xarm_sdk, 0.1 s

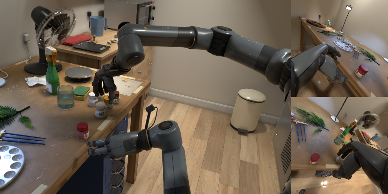R 672 -165 158, 1 -1 -100, 89 -46 2, 53, tips 16 12 123, 27 81 124, 6 81 124, -16 81 121. L 613 -42 59, 81 -31 -50, -39 -92 -6, 70, tips 17 -3 124, 28 -90 125, 6 -90 125, -13 -40 67. Camera 294 562 570, 27 -86 -44, -94 -34 9
right.set_servo_cartesian([672.3, -165.3, 157.6, 179.1, 0.0, 62.6])
right.set_gripper_position(470)
right.move_thumb(16.3, 11.8, 123.2)
right.move_index(26.7, 81.4, 124.2)
right.move_middle(5.6, 81.3, 124.4)
right.move_ring(-15.7, 81.1, 120.8)
left.set_servo_cartesian([613.4, -41.9, 58.9, -173.3, -59.8, -28.7])
left.set_gripper_position(621)
left.move_thumb(17.2, -3.4, 123.8)
left.move_index(27.5, -90.2, 125.0)
left.move_middle(5.6, -90.0, 124.9)
left.move_ring(-13.1, -40.4, 66.5)

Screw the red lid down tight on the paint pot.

finish()
